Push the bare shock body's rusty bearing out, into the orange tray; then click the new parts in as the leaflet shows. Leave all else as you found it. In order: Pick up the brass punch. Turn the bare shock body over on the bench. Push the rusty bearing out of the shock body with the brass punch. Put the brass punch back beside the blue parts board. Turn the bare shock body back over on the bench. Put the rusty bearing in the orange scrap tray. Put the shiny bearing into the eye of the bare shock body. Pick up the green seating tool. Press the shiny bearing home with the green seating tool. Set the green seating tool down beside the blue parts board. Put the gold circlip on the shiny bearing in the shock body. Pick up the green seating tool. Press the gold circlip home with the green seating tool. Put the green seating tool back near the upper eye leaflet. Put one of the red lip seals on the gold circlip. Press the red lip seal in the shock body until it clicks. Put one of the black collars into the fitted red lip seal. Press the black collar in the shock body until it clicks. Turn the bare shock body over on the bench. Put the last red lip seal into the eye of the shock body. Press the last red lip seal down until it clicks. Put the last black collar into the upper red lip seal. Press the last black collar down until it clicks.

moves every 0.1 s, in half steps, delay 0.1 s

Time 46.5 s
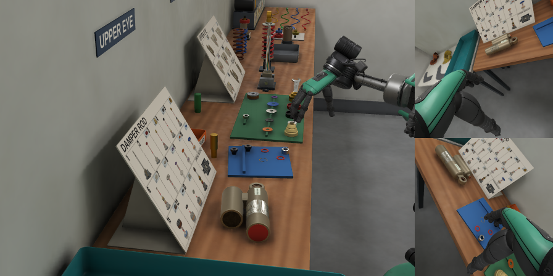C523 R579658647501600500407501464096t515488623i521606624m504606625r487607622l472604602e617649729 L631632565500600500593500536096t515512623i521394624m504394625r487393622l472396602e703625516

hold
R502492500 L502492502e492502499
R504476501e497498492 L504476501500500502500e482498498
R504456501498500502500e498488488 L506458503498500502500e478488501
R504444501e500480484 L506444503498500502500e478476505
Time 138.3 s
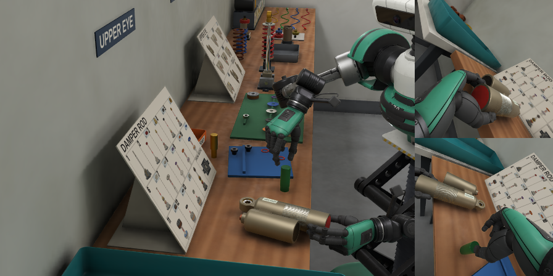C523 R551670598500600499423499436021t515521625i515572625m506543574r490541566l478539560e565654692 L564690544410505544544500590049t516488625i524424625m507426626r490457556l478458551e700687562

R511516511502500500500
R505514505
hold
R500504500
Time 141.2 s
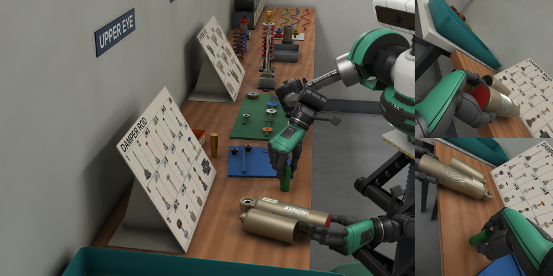C523 R552683599500600500423500436010t515529624i516565625m507544570r490540562l480539556e568659697 L564690544410505544544500590049t516488625i524424625m507426626r490457556l478458551e700687562

Rm500500497r500500497l500500498
hold
R500492500m500500497r499501497l500501498
R500484498
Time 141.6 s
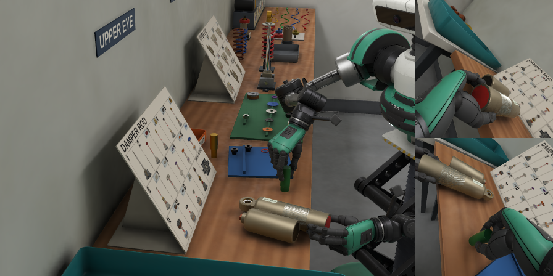C523 R552683599500600500423500436010t515529624i516565626m507544567r491540559l479539553e568659697 L564690544410505544544500590049t516488625i524424625m507426626r490457556l478458551e700687562

R493472489500502500500m500500497
R481464476500504500500m500501498r500501499l500501499 Lt504456487i497524493m499518494
R460460457500506500500
R444464439500508500500
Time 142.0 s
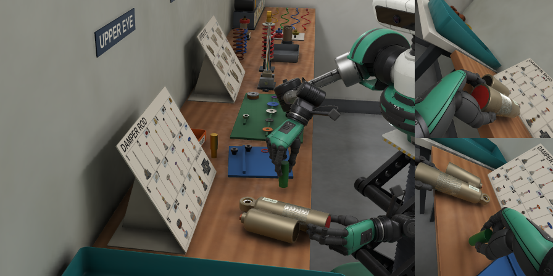C523 R548676595500600500422500438010t515529624i516565626m507544563r490542557l478541551e566656691 L564690544410505544544500590049t516488625i525424625m507426626r490457556l478458551e700687562

R430466424500508500500m500501499r500501499l500501499
R423470417500510502500
R420472413500510502500
R425476417498510502500e503448409
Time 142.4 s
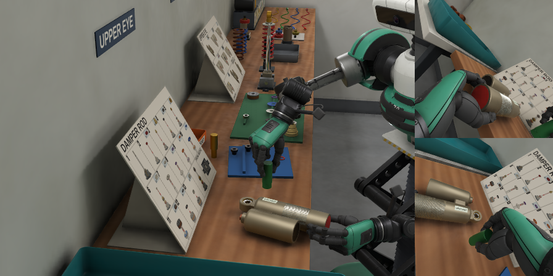C523 R534670579501600501418501443011t515529624i516565626m507545563r490542556l478542551e565648673 L564690544410505544544500590049t516488625i525424625m507426626r490457556l478458551e700687562

R435482430498508502500
R449492446498508502500
R467502466
R484506482
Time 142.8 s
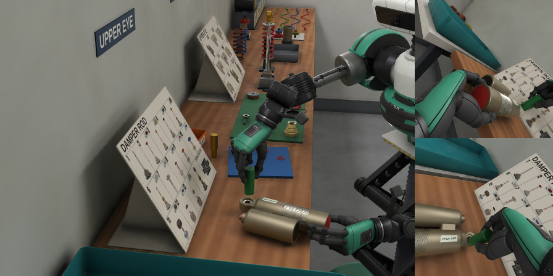C523 R523668567501600500415501447011t515529624i516565626m507545562r490542556l478542551e567641660 L564690544410504544544500590049t516488625i525424625m507426626r490457556l478458551e700687562

R493506495
hold
R500500500t503517495r500501500
hold
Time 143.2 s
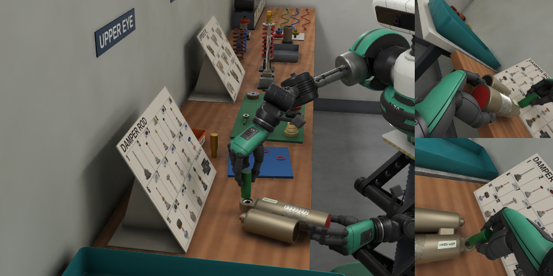C523 R522669567500600500415500447011t515529624i516565626m507545562r490542556l478542551e567641659 L564690544410505544544500590049t516488625i525424625m507426626r490457556l478458551e700687562

hold
R502502500
R504506501500500502500
R506512501502500504500
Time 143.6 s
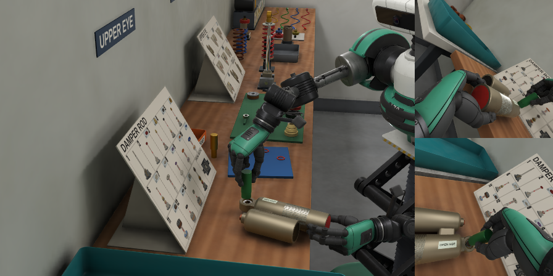C523 R522670567500600500415499447011t516529624i516565626m507545562r490543556l478542551e567642659 L564690544410505544544500590049t516488625i525424625m507426626r490457556l478458551e700687562

R508514501
R506514501
R502512502500500502500
R500510500
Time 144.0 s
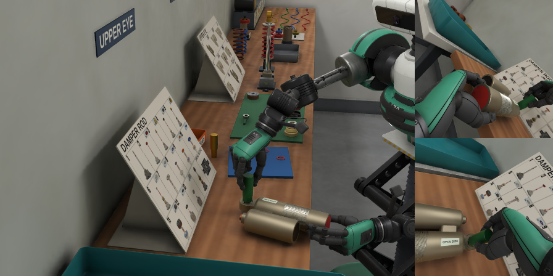C523 R523673567498600501415499447011t516529624i516565626m507545562r490543556l478542551e568643660 L564690544410505544544500590049t516488625i525424625m507426626r490457556l478458551e700687562

hold
R500504500
hold
hold
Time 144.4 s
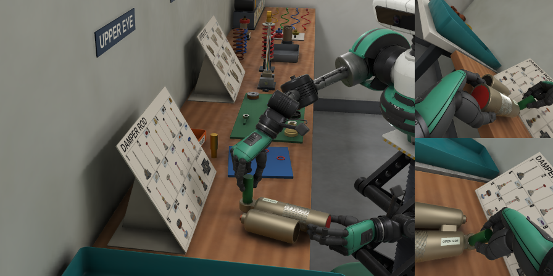C523 R523673567497600501415498447011t516529624i516565626m507545562r490543556l478542551e568644660 L564690543410505543544500590049t516488625i525424625m507426626r490457556l478458551e700687562

R500500502t503527489i503474489m500499501l500500501
R498498502t505539481i506463481
R498504502i508462480
R498510500t504539481i508461480
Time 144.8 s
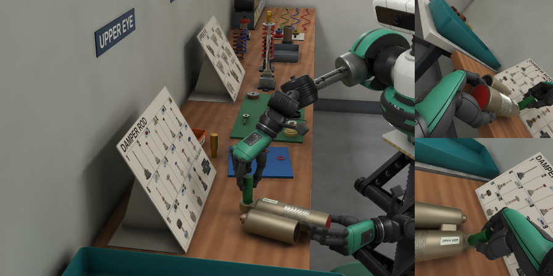C523 R523673567498600501415498447009t517531624i515565625m507544563r490543556l478542551e568644660 L564690543410505543543500590049t516488625i525424625m507426626r490457556l478458551e700687562

R500514500m500501500l501500500
R500520502
R498524502
R498530502
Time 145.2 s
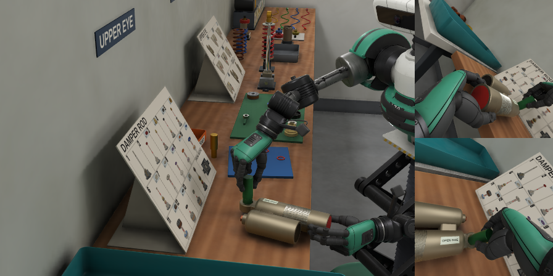C523 R524674566497600500415497447009t517531624i515565625m507545563r490543556l478542551e568644660 L564690543410505543543500590049t516488625i525424625m507426626r490457556l478458551e700687563

R497534504
R495538507
R495538507
R493538507
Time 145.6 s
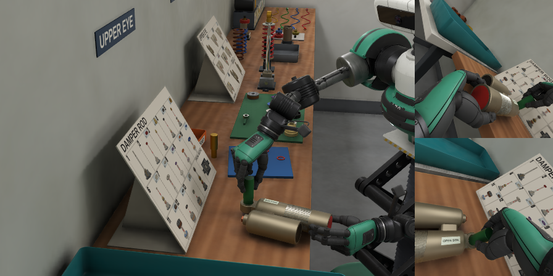C523 R524674566496600499416496447009t517532624i515566625m507546563r490543556l478542551e568645660 L565690543410504543543500590049t516488625i525424625m507426626r490457556l478458551e700687563

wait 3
R495532507t501532486i506466485m500500499
R495522507t501527489i505470488
R497504506t500524491i504473490
R501486508504502498500t500521493i503476492
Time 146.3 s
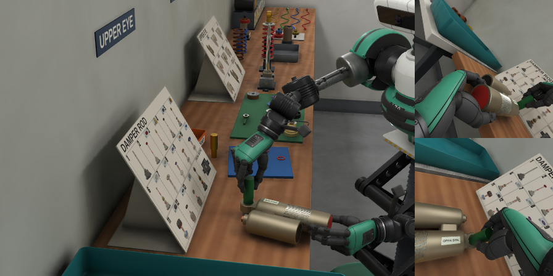C523 R524674566497600499415497447009t518532624i516566626m507546562r490543556l478542551e568645660 L565690543410504543543500590049t516488625i525424625m507426626r490457556l478458551e700687563

R513470521t500520494i504478493
R523456537500502500500t500519494i503480494
R527462567t500518494i503481494e480504563
R524474590500504498500t501518494i503482494e478512583
